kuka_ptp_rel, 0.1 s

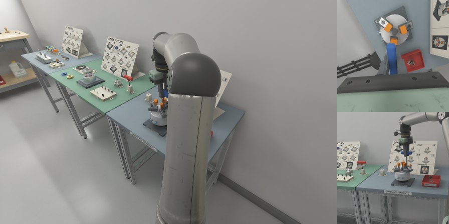R joints 65 23 28 79 -10 80 -21, 411 -380 224, 0 0 -100, -28 -96 0, 17. Torso joints 432. Camera -11 84 606, 51 -60 -61, -76 -65 0

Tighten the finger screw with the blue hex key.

PTP_REL {A1 1.23, A2 0.30, A3 1.76, A4 -0.03, A5 -0.74, A6 0.15, A7 -11.59}
GRIP(7.9)
